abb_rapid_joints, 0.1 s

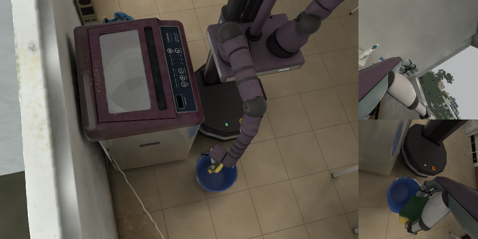R joints -5 89 -38 75 57 39 158, 529 -296 573, 45 -8 -89, -75 50 -43, 71, tips 16 -1 140, 21 84 140, 4 86 140, -12 89 136, -28 82 121. L joints -19 -12 -7 94 64 44 14, 489 78 1555, 0 -99 10, -100 0 -1, 114, tips 15 24 137, 21 -109 141, 4 -109 141, -13 -110 136, -28 -111 118. Torso joints 578. Camera 830 -706 2386, -32 14 -94, 23 97 7
T_ROB_R: MoveAbsJ [-4.6,88.7,-38.5,74.5,57.2,39.3,158.4], vmax, fine, tool0;
T_ROB_R: g_MoveTo 71.1;
T_ROB_R: Set_thumb [15.7,-0.9,139.7];
T_ROB_R: Set_index [20.9,84.5,140.2];
T_ROB_R: Set_middle [4.1,86.1,140.4];
T_ROB_R: Set_ring [-12.3,88.9,136.0];
T_ROB_R: Set_little [-27.8,81.8,120.8];
T_ROB_L: MoveAbsJ [-18.6,-12.1,-6.7,94.4,64.3,44.2,14.0], vmax, fine, tool0;
T_ROB_L: g_MoveTo 114.2;
T_ROB_L: Set_thumb [15.0,24.4,137.4];
T_ROB_L: Set_index [21.1,-109.3,140.6];
T_ROB_L: Set_middle [4.0,-109.3,140.5];
T_ROB_L: Set_ring [-12.5,-110.0,135.9];
T_ROB_L: Set_little [-28.0,-111.1,118.1];
Set_torso [578.5];

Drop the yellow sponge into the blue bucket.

T_ROB_R: MoveAbsJ [-0.4,97.3,-34.8,65.5,60.9,35.9,156.8], vmax, fine, tool0;
T_ROB_R: g_MoveTo 56.3;
T_ROB_R: Set_thumb [15.0,3.4,139.7];
T_ROB_R: Set_index [20.9,82.8,140.1];
T_ROB_R: Set_middle [4.1,83.3,139.7];
T_ROB_R: Set_ring [-12.1,88.2,136.0];
T_ROB_R: Set_little [-27.8,82.3,120.8];
T_ROB_L: MoveAbsJ [-18.6,-12.1,-6.8,94.4,64.4,44.2,13.8], vmax, fine, tool0;
